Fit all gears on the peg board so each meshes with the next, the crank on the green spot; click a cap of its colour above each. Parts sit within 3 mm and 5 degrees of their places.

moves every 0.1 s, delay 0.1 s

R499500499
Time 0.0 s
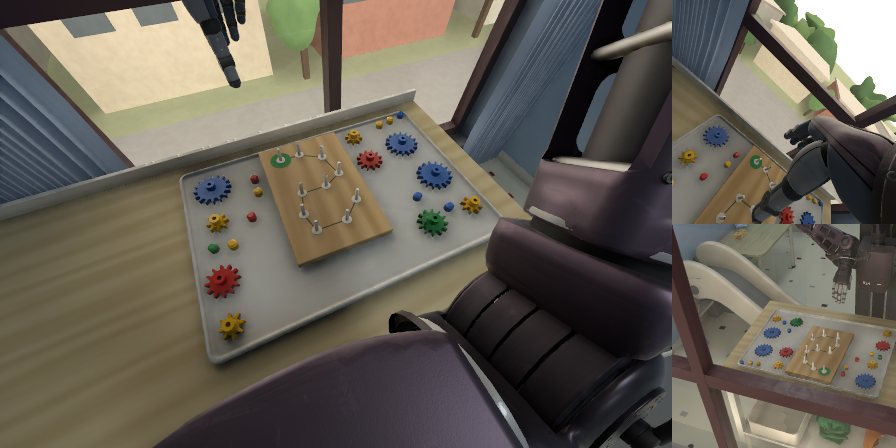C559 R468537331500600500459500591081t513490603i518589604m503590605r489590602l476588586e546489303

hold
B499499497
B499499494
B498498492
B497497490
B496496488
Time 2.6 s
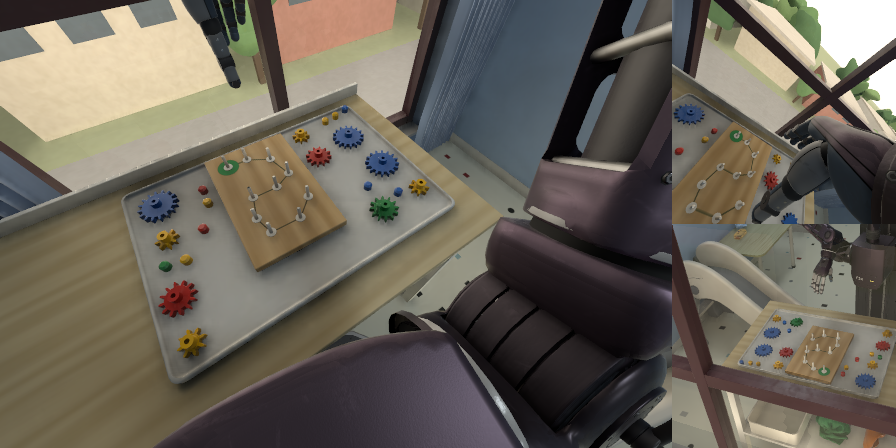C559 R468537331500600500459500591081t513490603i518589604m503590605r489590602l476588586e546489303

B498499494
B498498494
B498498493
B498498493
B498498492
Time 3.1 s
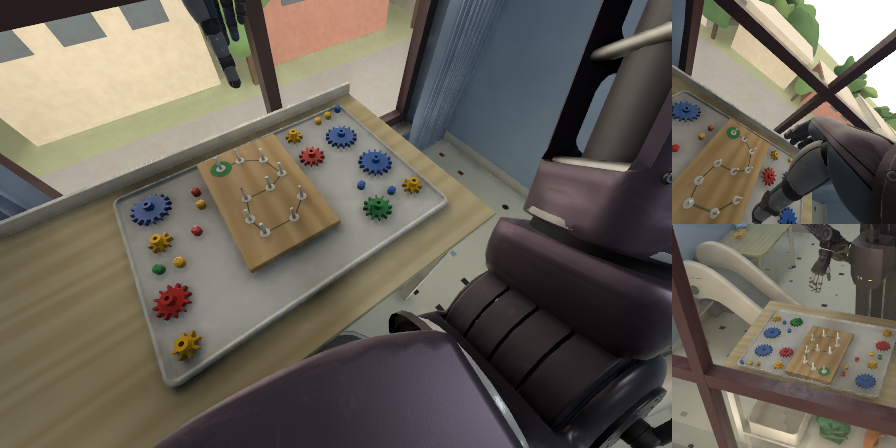C559 R468537331500600500459500591081t513490603i518589604m503590605r489590602l476588586e546489303

B498498492
B498498491
B498497491
B498497491
B497498492
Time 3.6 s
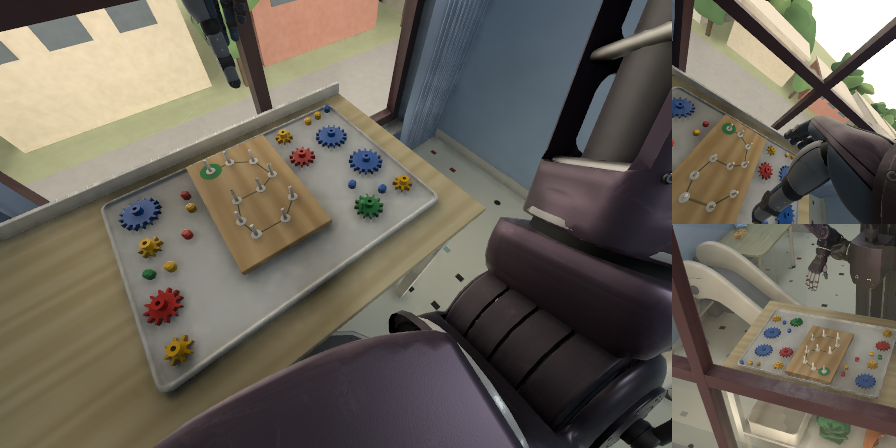C559 R468537331500600500459500591081t513490603i518589604m503590605r489590602l476588586e546489303

B497498492
B498498492
B501501502
hold
hold
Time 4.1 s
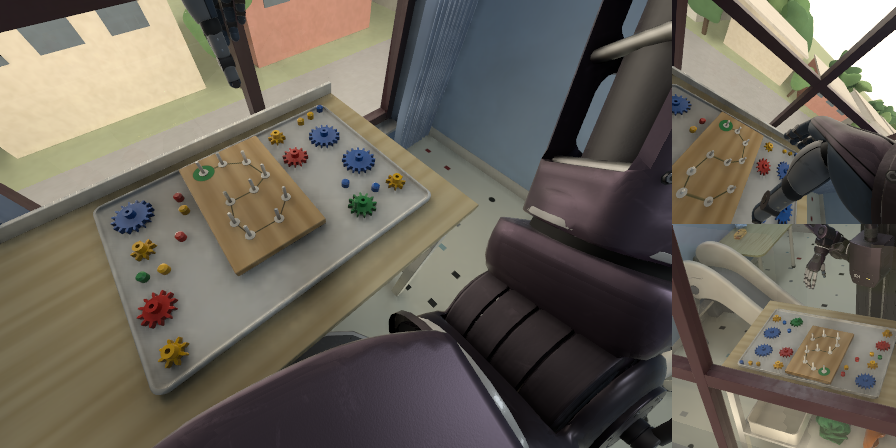C559 R468537331499600500459500591081t513490603i518589604m503590605r489590602l476588586e546489303

hold
hold
hold
hold
hold
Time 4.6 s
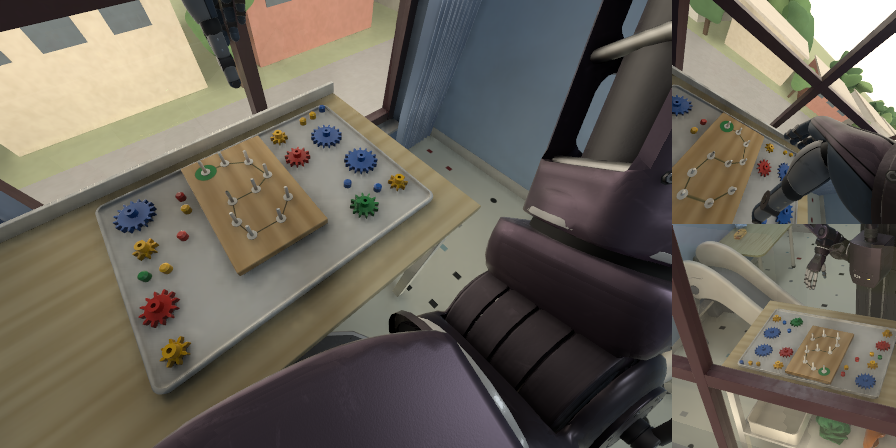C559 R468537331500600500459500591081t513490603i518589604m503590605r489590602l476588586e546489303

hold
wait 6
B500500501
B501501504
B502502507
B503502509
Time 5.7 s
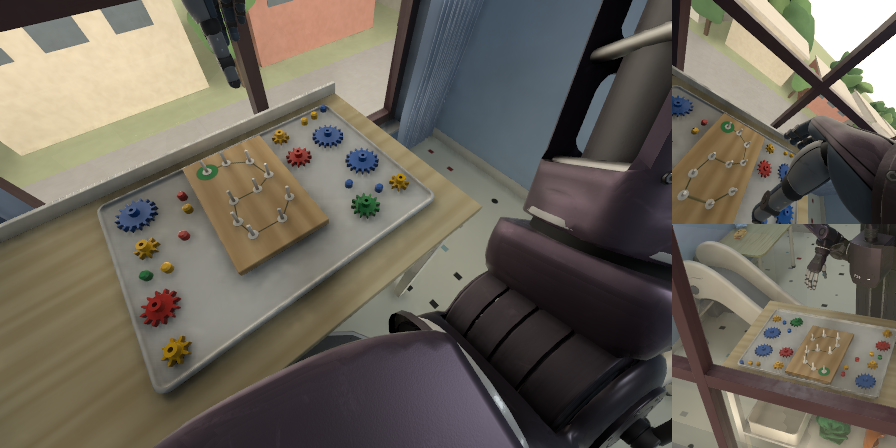C559 R468537331500600500459500591081t513490603i518589604m503590605r489590602l476588586e545489303

B502502507
B499499497
Rr500496501
Ri501500500m501500500r500476499l501487505
Ri502500500r501449481l504461502
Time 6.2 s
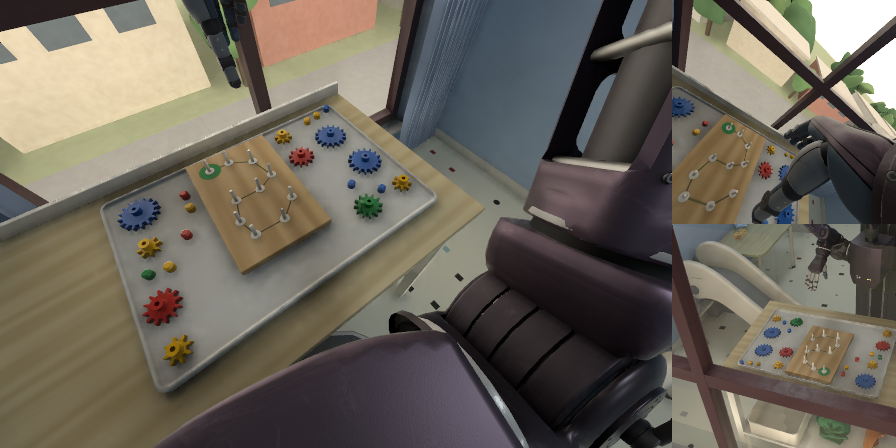C559 R468537331500600500459500591081t513490603i518589604m503590605r489582603l477585587e545489304

Rm502500500r502450459l506447481
Rr503471456l505460461
Rl503483465
hold
hold
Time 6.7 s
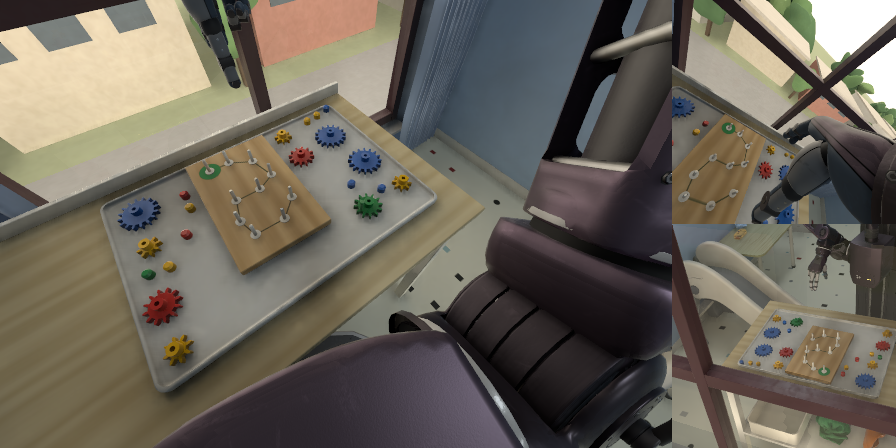C559 R468537331500600500459500591081t513489603i520589604m505590605r491534557l482532554e546489303

Rr500500499l501500498
R496502495497500502500
R491507489491500507500
R484512480483501513500l500500499
R478513471474503518500
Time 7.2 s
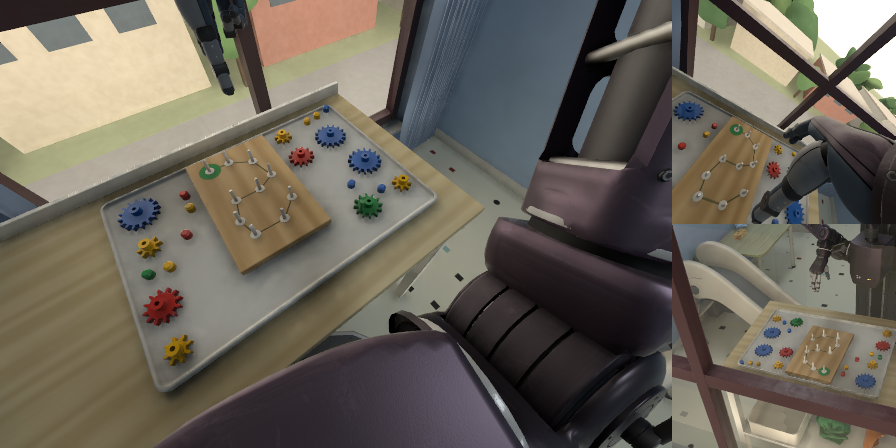C559 R465540327491599489459507591081t513489603i520589604m505590605r491534556l482532551e546491306

R472511461464506523500e505519519
R469505454455509526500l500501499e506523521
R468493451446513529500
R471478455437518530500
R476464466427522528500
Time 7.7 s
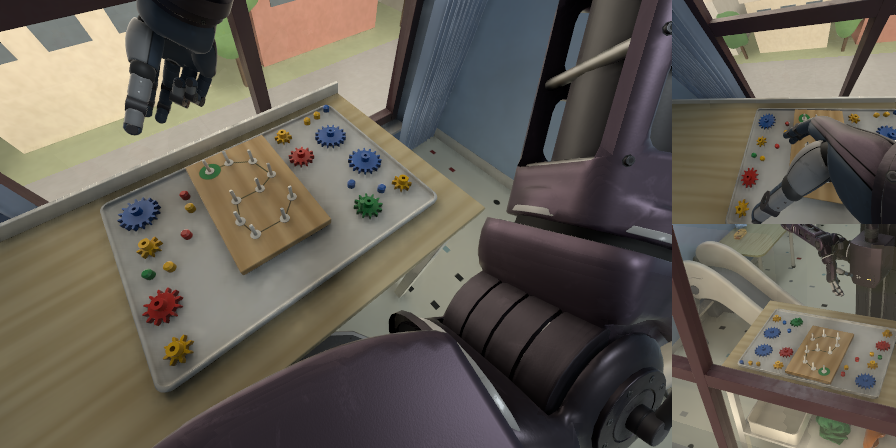C559 R450539306451560436461550577081t513489603i520589604m505590605r491534556l482533550e548500314

R483453485419525525500
R492449510412528522500
R502453536406530518500
R513467560402530514500
R523490577399529511500
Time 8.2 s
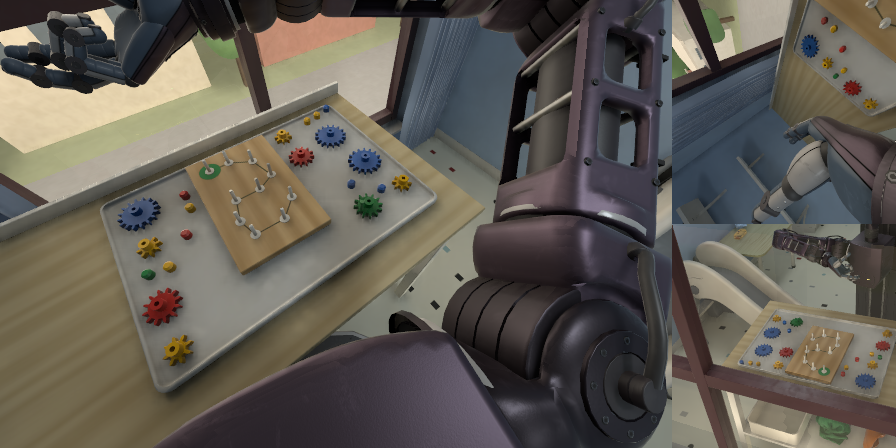C559 R446512314421440486445579473081t513489603i520589604m505590605r491534556l482533550e559527326

R532518585399528509500
R540545583399529508500
R547568570403529506500e530545490
R551583549409529504500e529540486
R553591528415530502500e530531483
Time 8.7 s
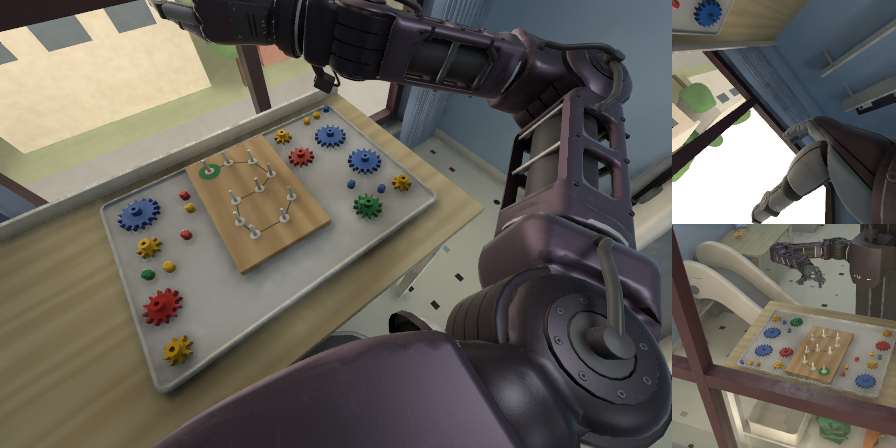C559 R464533351445497584417490445081t513489603i520589604m505590605r491534556l482533550e570546324

R554590508423530500500e527524481
R553582491431529497500e524518481
R549572478440527495500e521514482
R544560471448525493500e518510484
R539547468457522492500e516505485
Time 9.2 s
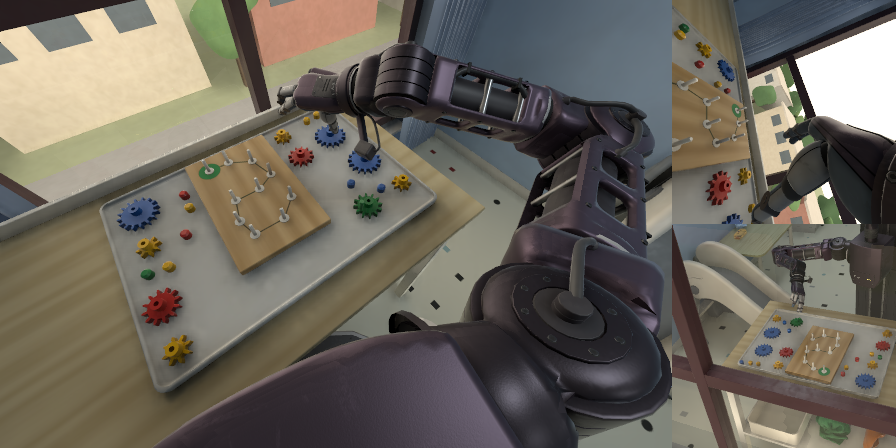C559 R491576350483588545408470525081t513489603i520589604m505590605r491534556l482533550e583558316

R532534470466517492500e512503488
R525524475475513493500e510502490
R517515482483509494500e506502494
R508507490491505497500
hold
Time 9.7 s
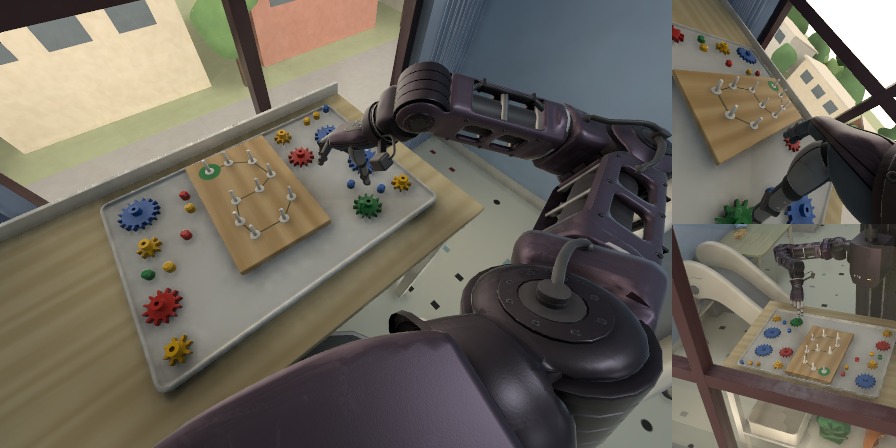C559 R505591336499600501417499555081t513489603i520589604m505590605r491534556l482533550e589560310

hold
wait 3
R498499499
hold
hold
hold
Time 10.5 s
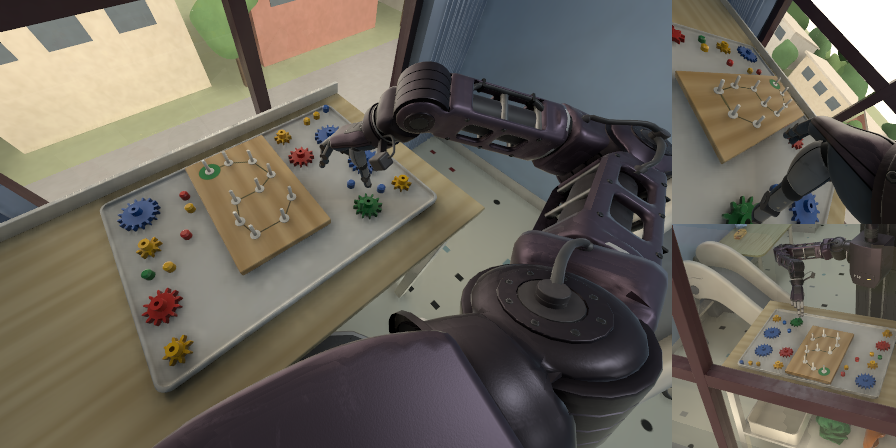C559 R505591336500600500417500556081t513489603i520589604m505590605r491534556l482533550e589560310

R513500500500497500500t500509501i500488501m500491500
R526502500500493499500t500512501i500485501m500488500
R534514501500489499500t500513501i500487500m500488500
R530527501500487500500t500512500i500489500m500488500
R520536501500487500500t500511500i500495500m500488500
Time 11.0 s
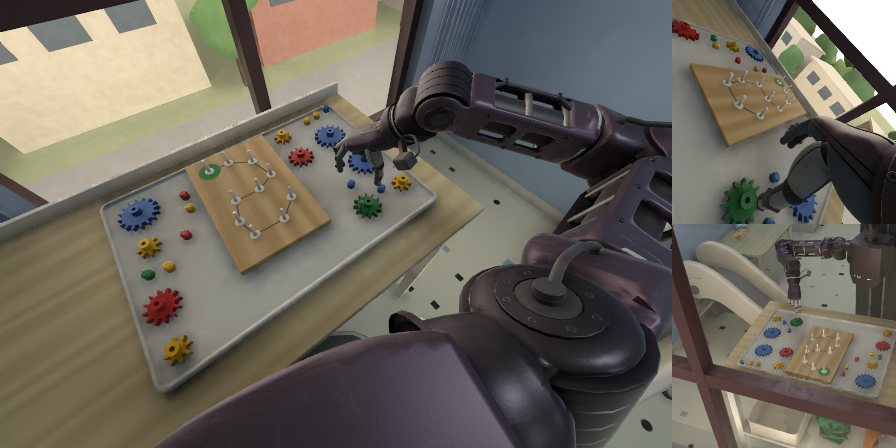C559 R513593336500600500413500549064t513501605i520575605m505579605r491534556l482533550e596556303

R509536500500489500500t500505500i500495500m500495500
R502525500500493500500t500505500i500497500m500495500
R499512500t500507500i500496500r500500499
R499503499t500502500i500499500
R499501499t500508499i500495500m500495499l500500499
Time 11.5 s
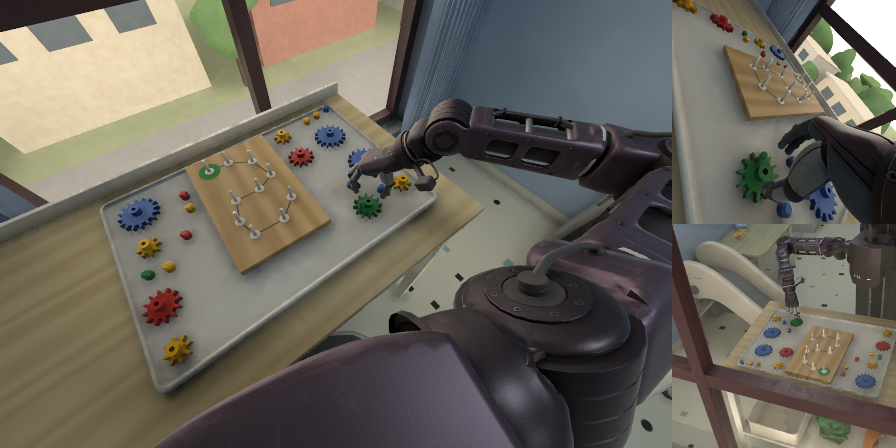C559 R519606336500600500406500535043t513512605i520567605m505567605r491534556l482533550e599556298

Rt500498500i500501500m500500499l501500500
Rt500498500i500501500m500501500
Rr500500501l500500501
R499503500500504499500t500505500i500495500m500496501
R500510500500511499500t500505500i500495500
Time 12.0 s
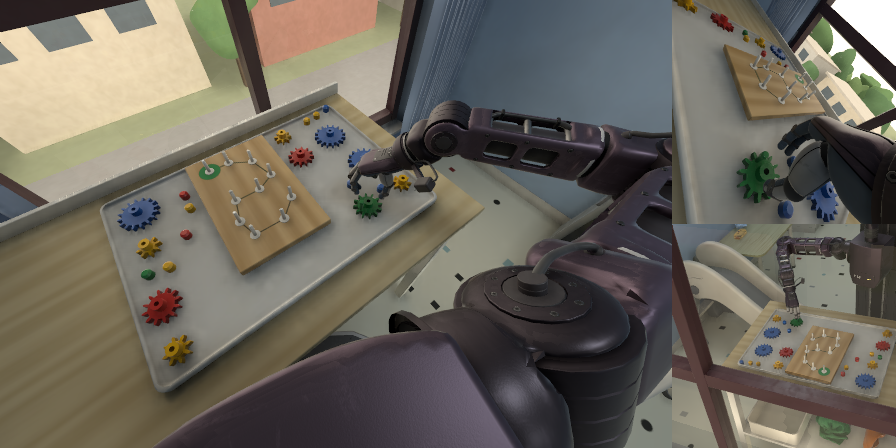C559 R519607336500600500406500535041t513513604i520566605m505566605r491534555l482533550e599556299

R500516499500517500500t500505500i500495500m500495500
R500518499500519500500t500504500i500495500m500494500
R499516500500515500500t500504500i500495500m500494500
R499512500t500504500i500495500m500494500
R499507500t500504500i500495500m500494500
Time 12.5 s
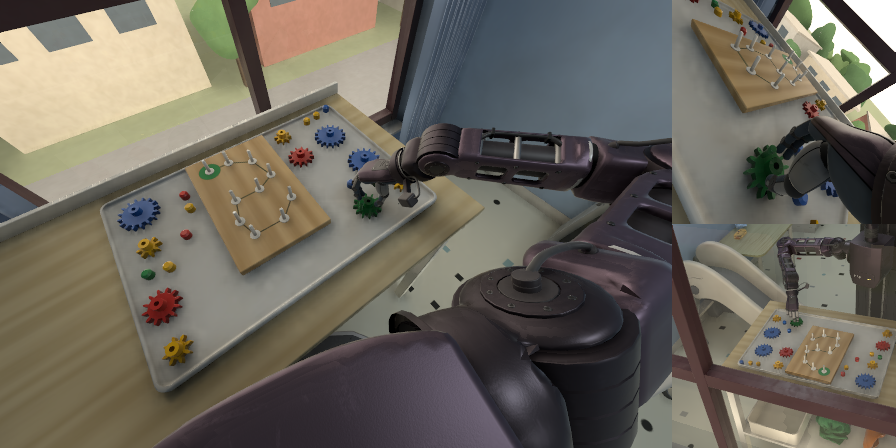C559 R519614336500600499417501556026t513519605i520558605m505558606r491534556l482533550e599558299

Rt500505500i500495500m500494500
Ri500495500m500494500
Rt499500500i500494500m500499500
Rt500502499i500499499m500498499
Rt500508498i500498499m500496498r500500499l501500499
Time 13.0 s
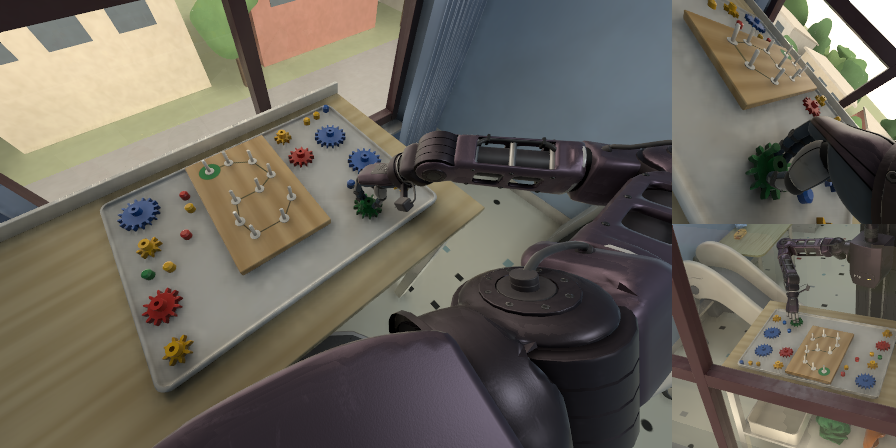C559 R519615337500600500418501558017t513522605i520552606m505552606r491534556l482533550e598558299

Rt501513497i499497499m500495498r500500497l501500498
R499498499t501510498i499497499
R496487500500501500500l501500498
R491475502i500496499r500500498l500500498
R477468505500502500500r500500498
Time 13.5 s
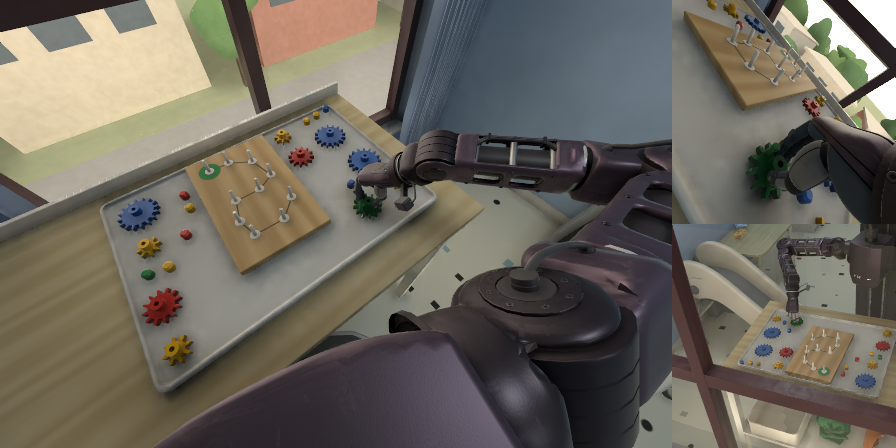C559 R518612337500600500419500558016t513524605i520552605m506552606r492533553l483533548e598558299

R463468508500502500500
R451474511500503500500r500500498l501500498
R445481513500503500500e452523541
R442487514501503500500e447514540
R441491514501503500500r500501498l500501499e445502537
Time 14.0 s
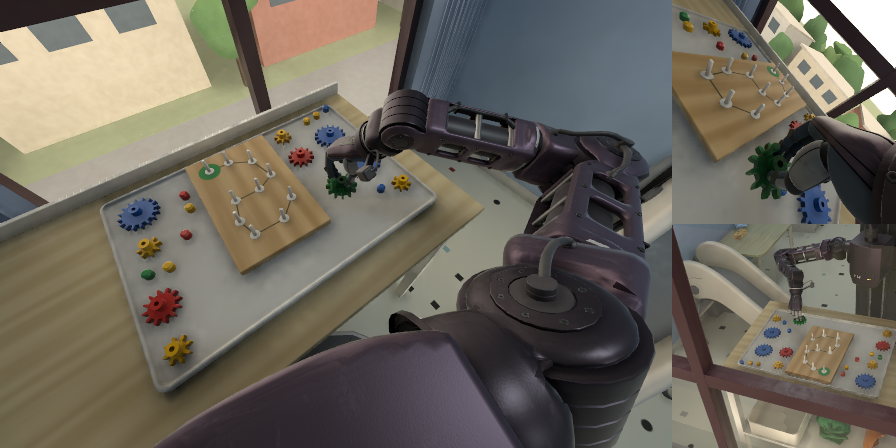C559 R501601341500600499421501561015t513524605i520552606m506552606r492533551l483533546e584567313

R441494513500503500500e446490533
R441496513500503500500t501510497i499495498l500501499e446482529
R441498514t501511497m499494497r500501499l500501499e447483523
R441499514501502501500r500501499e445482518
R442499514501503501500r500501499l500501499e445488512
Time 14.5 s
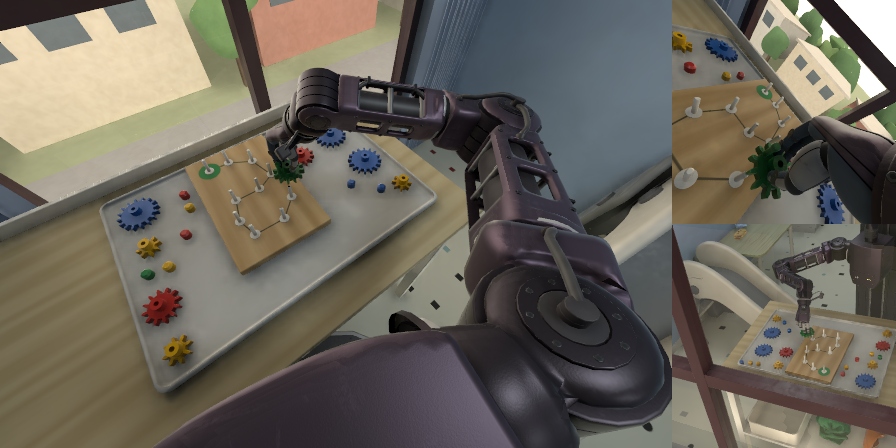C559 R469598349501600499424501565015t513524604i520552605m505552605r492535549l482535544e551561331

R441499514501503501500t501511497m500494498r500501499e443494507
R442500513500503500500e442499502
R442501513500503500500e439498498
R442501513501503501500
R443500513501503501500
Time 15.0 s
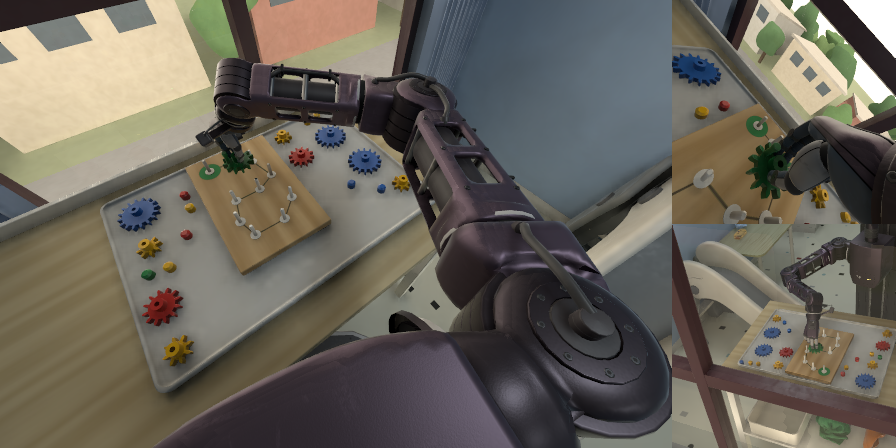C559 R440597356501600499427502569015t513524604i520552605m505552606r492536548l482535543e521558331

R450500511
R459501509500502501500
R476502506
R491502503501501501500
R500503501
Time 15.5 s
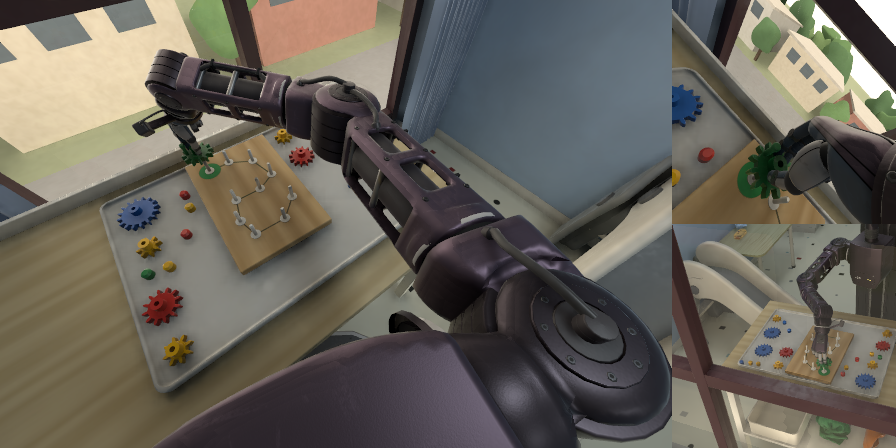C559 R421597361501600499430501571015t513524604i520552605m505552606r492536548l482535543e502557325

R501503499
R500502499
hold
hold
hold
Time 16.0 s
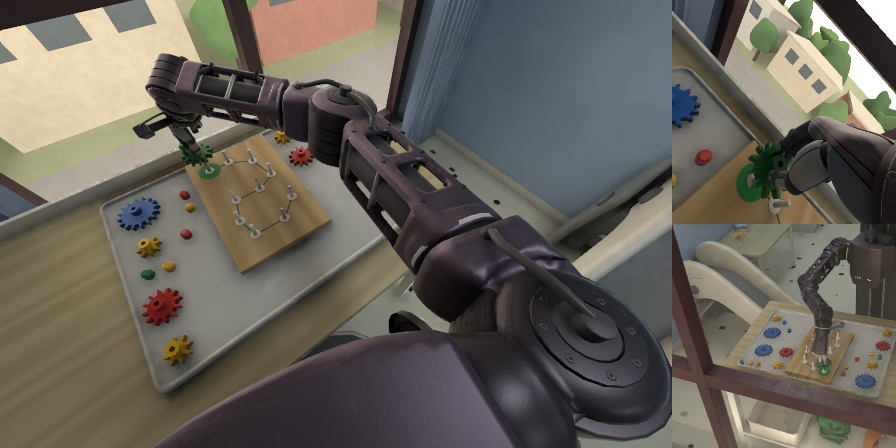C559 R421598361500600500430500571015t513524604i520552605m505552606r492536548l482535543e502557325

hold
hold
R501500498
hold
hold
R500499499
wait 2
R502500499
R504500498
R504501498
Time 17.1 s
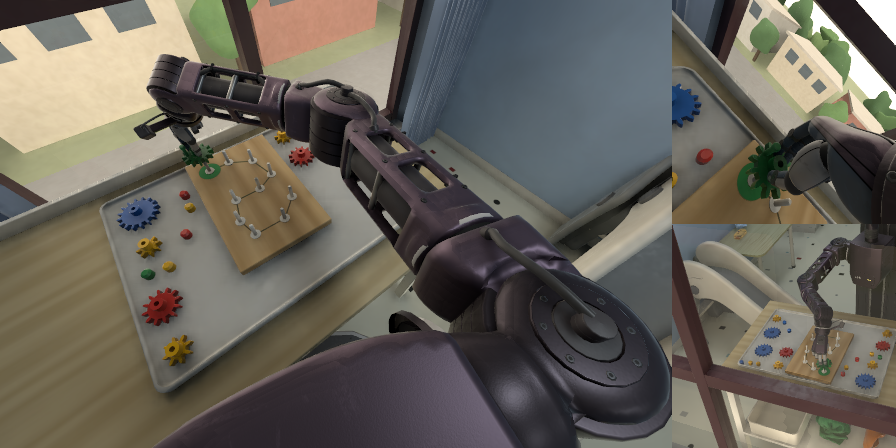C559 R421599361500600500430500571015t513524604i520552605m505552606r492536548l482535543e503558325

R502503499
R500506499
R500507499
R499506498
R500505499
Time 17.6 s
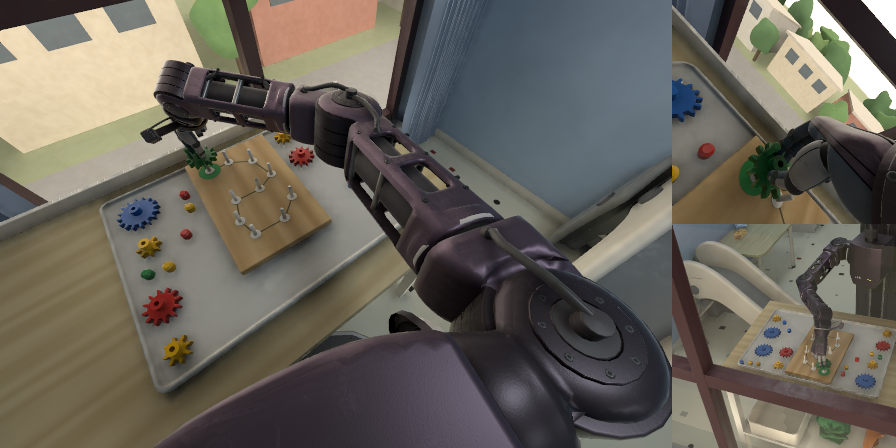C559 R422601361500600500430500571015t513524604i520552605m505552606r492536548l482535543e504559326

Rt501510497m500495498
hold
Rt501508498i499496499m500496498
hold
hold
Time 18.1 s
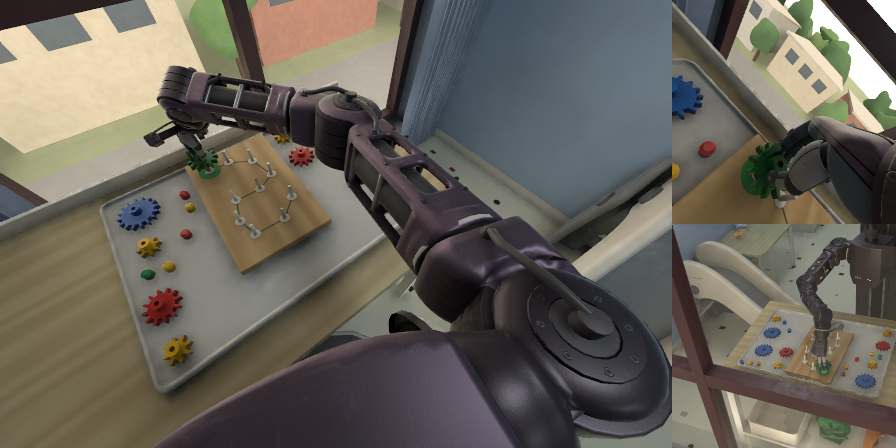C559 R422602361500600500430500571015t513524604i520552605m506552606r492536548l482535543e504560326

R499506499m500496499l500499500
R499513499
R500516499
R500513499
R500510499
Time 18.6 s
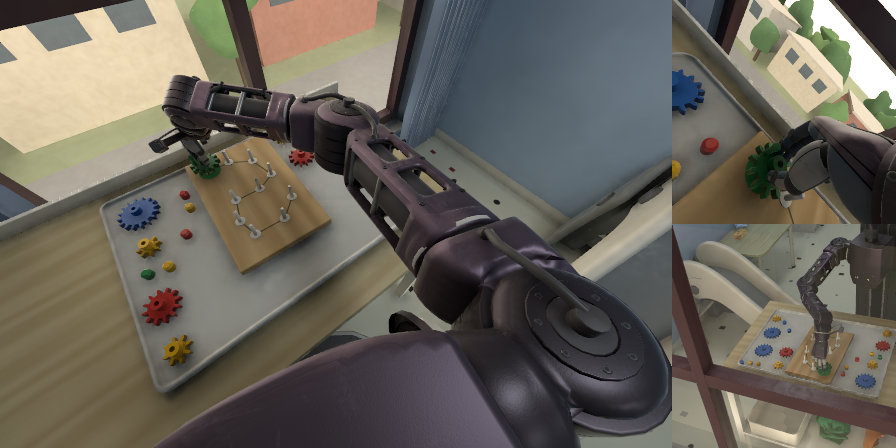C559 R422606361500600500430500571015t513524604i520552605m506552606r492536548l482534543e504562325

R500507499
hold
hold
hold
Rt500504499i499498499m500498499
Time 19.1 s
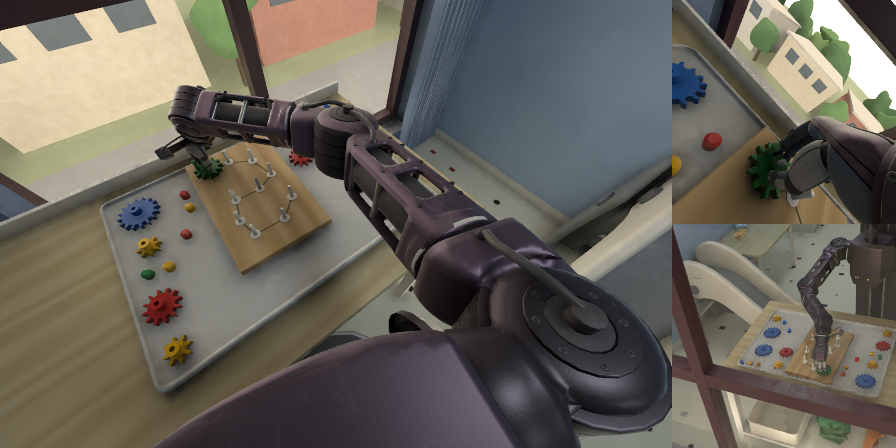C559 R422610361500600500430500571017t513523605i520552605m506552606r492536548l482534543e504564325

Rt500499500i500499500m500499500
R500498499t500498500i500502500m500502500
R500496499t500496500i500504500m500505500
R499484498t500491500i500512500m500514500r500500501l500500501
R499470496t500489500i500513500m500514499r500499504l500499503e500480504
R498460484500499500500t499493500r500499503l500499502e504476505
R498459471m500503500r500497503l501499505
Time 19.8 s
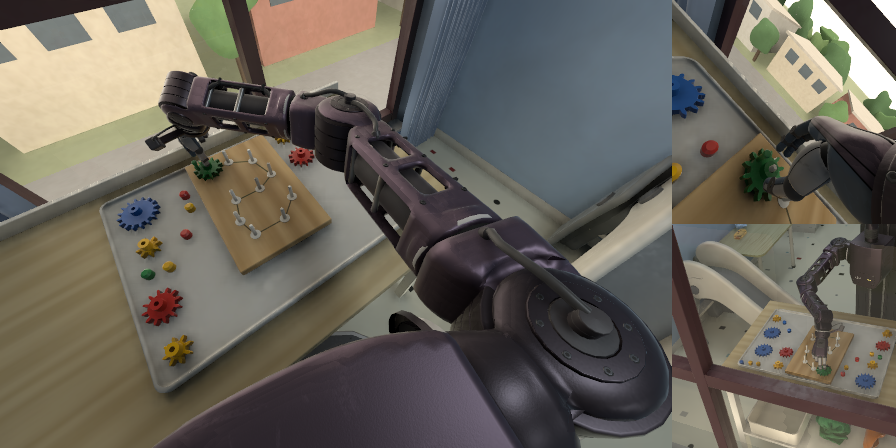C559 R422600359500600500430500571041t513512605i520565605m506566605r492535550l481534545e505558326

R497471462500499500500r500498503
R496486462500499500500e503484502
R497497474
Rr500500501l500500501
hold
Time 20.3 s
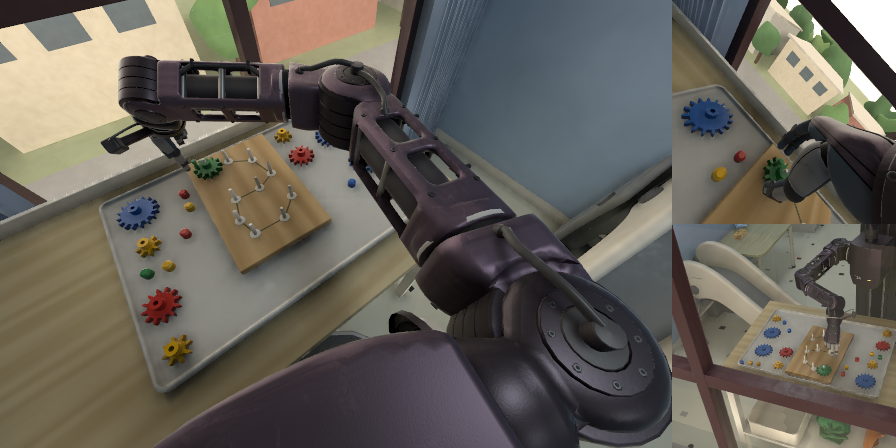C559 R421592345500600500429500570042t512512605i520567605m506566606r492533553l482533549e506551327

Rr500501501
hold
Rr500501501 B502504505
B506514517
B510524529
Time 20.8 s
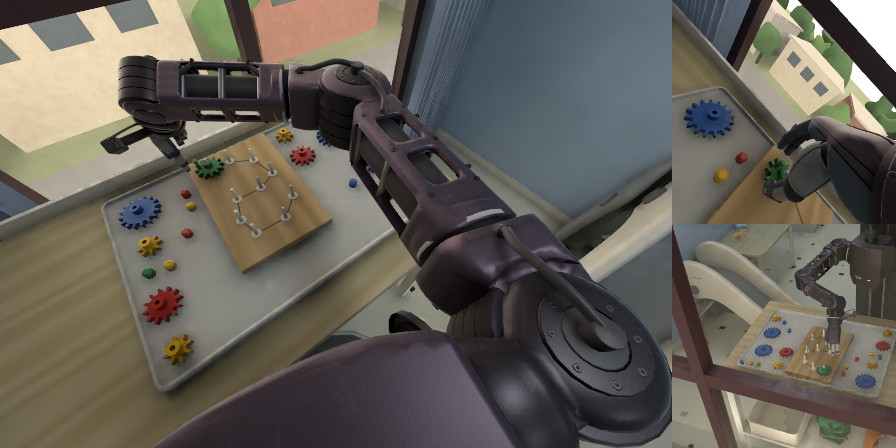C559 R421591345499600500429500570042t512512605i520567605m506566606r492534555l482533550e506551327

R495501498 B511526531
B508517519
hold
hold
hold
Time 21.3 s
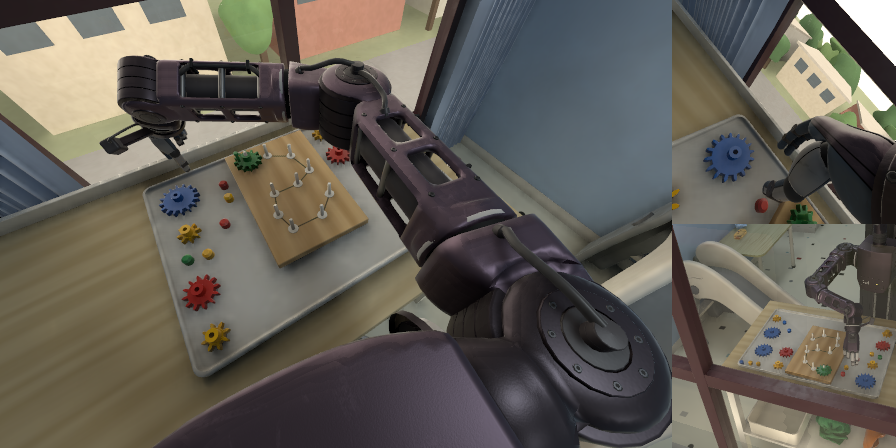C559 R421591345500600500429500570042t512512605i520567605m506566606r492534555l482533550e506551327

hold
hold
hold
hold
R499499485e500492501
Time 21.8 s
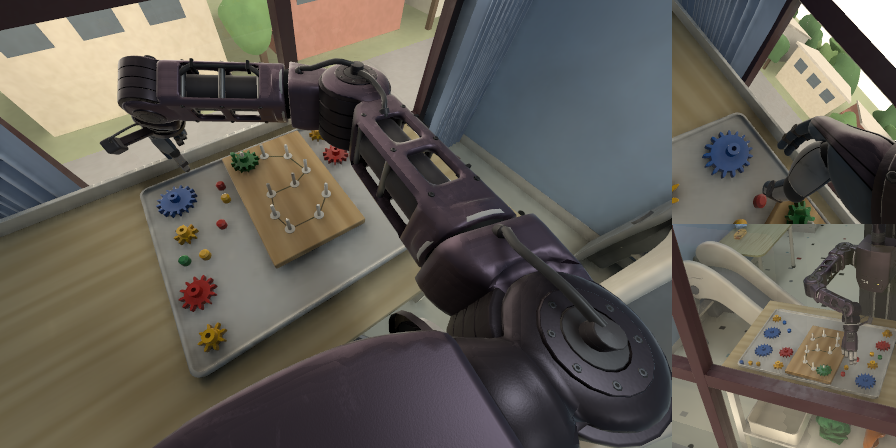C559 R421592345500600500429500570042t512512605i520567605m506566606r492534555l482533550e506551327

R498499470e498486499
R497500453500499500500e497481498
R497504445500498500500e490480495
R498517447e488488494
R498531456e487503494
